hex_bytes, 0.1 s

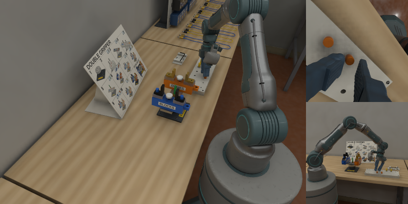R 308 775 1090, 3 97 -26, 11 -26 -96, 21. Base. Camera 1695, 2 67 74, 100 -3 0

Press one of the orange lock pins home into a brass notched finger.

7FF7F2832800800800C3C800800800
